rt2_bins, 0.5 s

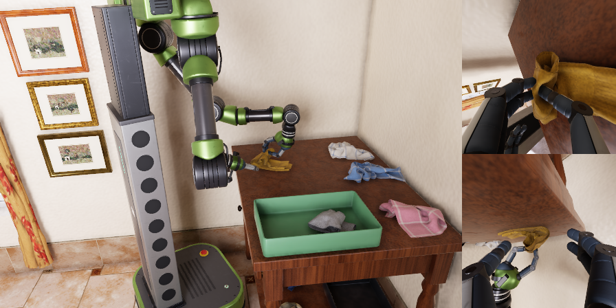R 319 -64 823, 69 46 -56, -55 84 0, 89, tips 0 -54 145, 12 52 147, -12 53 146. L 476 -2 831, -33 66 -67, 30 -60 -74, 1, tips 0 6 141, 12 -13 146, -12 -12 146. Base. Camera -327 -1252 1542, 39 81 -43, 89 -46 -5

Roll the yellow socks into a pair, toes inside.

0 128 128 128 128 128 128 75 128 128 128 128 128 128 128 128 128 134 118 124 149 140 130 255 128 128 128 128 128 128 128 128 128 128 128 128
